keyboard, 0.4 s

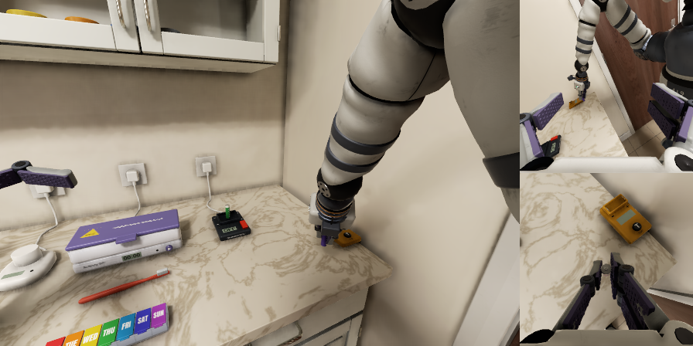R 162 310 442, 15 82 55, 96 0 -26, 12. L -207 109 160, 98 14 11, 5 38 -92, 120. Camera 402, 0 33 95, 100 0 0

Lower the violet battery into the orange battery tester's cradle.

R> d30 r10 w74 q5 x12
